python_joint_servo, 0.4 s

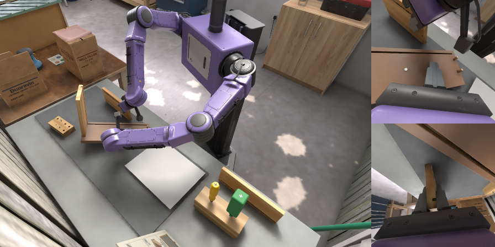R joints 117 -11 39 86 83 88 -56, 496 -80 826, 19 -57 -80, 95 32 0, 19. L joints 74 28 90 60 102 99 -133, 521 68 822, -45 -63 -63, -81 58 -1, 0. Torso joints 698. Base. Camera 644 773 1624, -35 -58 -74, -88 48 4
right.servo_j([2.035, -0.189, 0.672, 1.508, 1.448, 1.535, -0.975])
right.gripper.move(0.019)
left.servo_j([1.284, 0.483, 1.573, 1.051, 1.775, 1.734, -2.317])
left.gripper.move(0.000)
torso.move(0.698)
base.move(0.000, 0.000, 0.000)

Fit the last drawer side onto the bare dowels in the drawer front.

right.servo_j([2.111, -0.153, 0.711, 1.547, 1.471, 1.564, -1.008])
right.gripper.move(0.000)
left.servo_j([1.281, 0.474, 1.565, 1.039, 1.767, 1.732, -2.317])
